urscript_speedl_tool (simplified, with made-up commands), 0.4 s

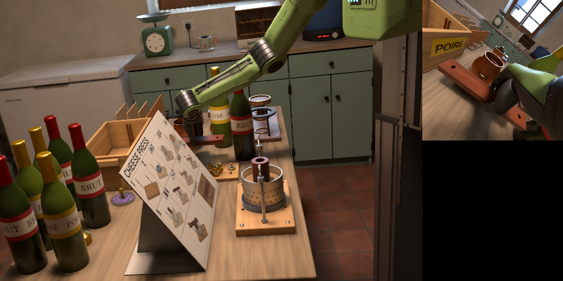R -133 567 1455, 1 99 17, 0 -17 99, 32, tips 15 21 124, 20 69 125, 4 67 125, -13 66 122. Base. Camera 1408, -5 37 93, 99 12 0

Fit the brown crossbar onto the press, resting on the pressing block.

speedl(in_tool([0.062, -0.007, -0.223, -0.17, -0.01, -0.02]), a=5)
rq_move(209)
set_thumb([0.000, 0.000, 0.000])
set_index([0.000, 0.000, 0.000])
set_middle([0.000, 0.000, 0.000])
set_ring([0.000, 0.000, 0.000])
set_base([0.000, 0.000, 0.000])
